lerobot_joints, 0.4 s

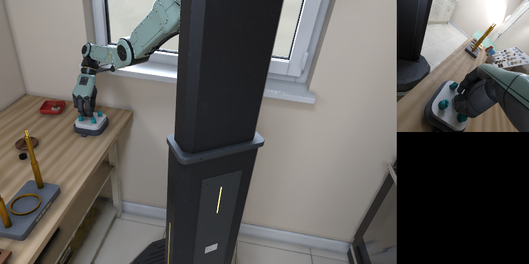R joints -19 42 36 29 -100 -127, 561 254 84, 1 0 -100, -82 57 -1, 22, tips 20 34 149, 31 76 150, 8 75 150, -13 49 79. Torso joints 786. Base. Camera -738 393 841, 73 -39 -56, -43 -90 8
{"j1.pos": -18.6, "j2.pos": 41.9, "j3.pos": 35.8, "j4.pos": 29.2, "j5.pos": -100.1, "j6.pos": -127.1, "grip.pos": 19, "thumb_x.pos": 19.7, "thumb_y.pos": 34.3, "thumb_z.pos": 149.0, "index_x.pos": 31.1, "index_y.pos": 75.5, "index_z.pos": 150.1, "middle_x.pos": 8.2, "middle_y.pos": 75.2, "middle_z.pos": 150.2, "ring_x.pos": -13.3, "ring_y.pos": 48.6, "ring_z.pos": 79.3, "t1.pos": 786.1, "forward.pos": 0.0, "left.pos": 0.0, "turn_left.pos": 0.0}

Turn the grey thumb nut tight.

{"j1.pos": -17.6, "j2.pos": 38.5, "j3.pos": 42.2, "j4.pos": 31.5, "j5.pos": -99.7, "j6.pos": -120.5, "grip.pos": 4, "thumb_x.pos": 20.0, "thumb_y.pos": 37.0, "thumb_z.pos": 148.4, "index_x.pos": 30.8, "index_y.pos": 69.3, "index_z.pos": 149.8, "middle_x.pos": 8.2, "middle_y.pos": 71.6, "middle_z.pos": 149.4, "ring_x.pos": -13.3, "ring_y.pos": 48.6, "ring_z.pos": 79.2, "t1.pos": 786.1, "forward.pos": 0.0, "left.pos": 0.0, "turn_left.pos": 0.0}
